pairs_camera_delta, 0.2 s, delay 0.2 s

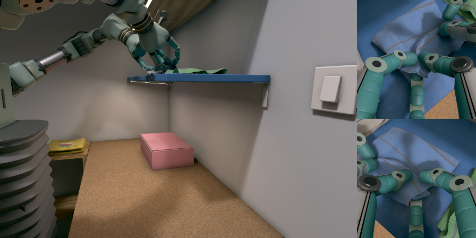R -26 -187 744, 45 49 74, 53 52 -67, 11, tips 0 -15 146, 11 6 145, -11 6 145. L -67 -198 814, 74 66 -15, 0 -23 -97, 3, tips 0 11 145, 8 -3 143, -8 -3 144. Base. Camera 385, 1 -99 -17

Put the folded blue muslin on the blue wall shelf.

R: position x=-1 y=-4 z=-6 rotation rx=+0.0 ry=+0.0 rz=+0.0 grip=+21 thumb thumb_x=+0 thumb_y=-9 thumb_z=+1 index index_x=+9 index_y=+6 index_z=+2 middle middle_x=-10 middle_y=+6 middle_z=+2 | L: position x=-3 y=-6 z=+3 rotation rx=+0.0 ry=+0.0 rz=+0.0 grip=+27 thumb thumb_x=+0 thumb_y=+11 thumb_z=+1 index index_x=+12 index_y=-8 index_z=+3 middle middle_x=-12 middle_y=-8 middle_z=+3
